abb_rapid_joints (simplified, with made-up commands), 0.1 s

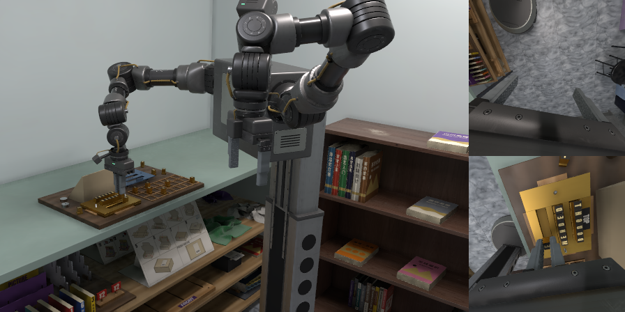R joints 88 47 -113 116 -69 -12 -47, 431 -316 87, 0 0 -100, 42 -91 0, 14. L joints -9 130 13 113 -74 36 126, 383 505 420, 0 0 -100, 0 100 0, 110. Torso joints 839. Base. Camera 888 1362 762, -46 -84 -30, -88 47 4
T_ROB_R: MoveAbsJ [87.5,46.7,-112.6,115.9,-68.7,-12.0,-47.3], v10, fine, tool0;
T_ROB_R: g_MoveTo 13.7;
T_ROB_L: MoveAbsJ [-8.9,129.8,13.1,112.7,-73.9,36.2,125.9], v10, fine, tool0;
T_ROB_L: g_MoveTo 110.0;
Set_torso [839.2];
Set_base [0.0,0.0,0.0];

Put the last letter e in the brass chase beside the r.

T_ROB_R: MoveAbsJ [85.6,46.4,-113.0,114.3,-67.2,-13.3,-49.3], v80, fine, tool0;
T_ROB_R: g_MoveTo 0.0;
